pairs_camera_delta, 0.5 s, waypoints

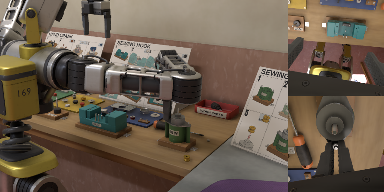R 83 72 1422, 1 95 31, -38 29 -88, 9. L -181 -240 1524, 0 95 31, 75 20 -63, 110. Base. Camera 608, 0 -95 -31

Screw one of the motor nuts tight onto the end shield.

R: position x=-1 y=-3 z=+0 rotation rx=+0.1 ry=+22.9 rz=+7.7 grip=+15 | L: position x=+0 y=+0 z=+0 | base forward=+0 left=+0 turn_left=+0.0
